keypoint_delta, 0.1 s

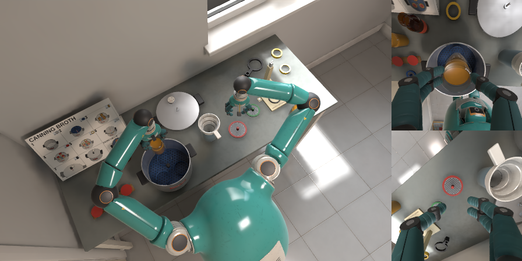R 134 1210 622, 0 100 0, -100 0 4, 39, tips 0 -29 146, 12 28 146, -12 28 147. L -242 1158 456, 0 100 0, 86 0 51, 49, tips 0 34 145, 12 -31 146, -12 -33 147. Base. Camera 1424, -5 92 40, 100 5 0

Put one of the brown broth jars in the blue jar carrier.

R499500500505500500496500500t500499500i500500500m500500500 L504541501489500492515500507t500476493i500517495m500520496 B500500500
